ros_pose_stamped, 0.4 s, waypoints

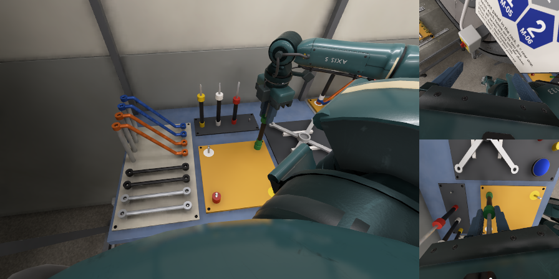R 312 -492 156, 0 -1 -100, -94 35 0, 25. L 108 321 525, 54 -2 -84, 9 -99 8, 110. Base. Head -42 48. Camera 88 -53 560, 50 -45 -74, -67 -74 0
right_pose: {position: {x: 0.3116, y: -0.4921, z: 0.1559}, orientation: {x: 0.569, y: -0.822, z: 0.004, w: 0.003}}
right_gripper: {position: 0.0246}
left_pose: {position: {x: 0.1078, y: 0.3212, z: 0.5247}, orientation: {x: 0.958, y: 0.056, z: 0.279, w: 0.026}}
left_gripper: {position: 0.1100}
base: {forward: 0.0000, left: 0.0000, turn_left: 0.000}
head: {pan: -0.733, tilt: 0.838}

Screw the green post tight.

right_pose: {position: {x: 0.3111, y: -0.4901, z: 0.1560}, orientation: {x: 0.489, y: -0.873, z: -0.001, w: 0.004}}
right_gripper: {position: 0.0005}
left_pose: {position: {x: 0.1075, y: 0.3218, z: 0.5246}, orientation: {x: 0.958, y: 0.056, z: 0.279, w: 0.026}}
base: {forward: -0.0001, left: -0.0001, turn_left: 0.000}
head: {pan: -0.730, tilt: 0.838}
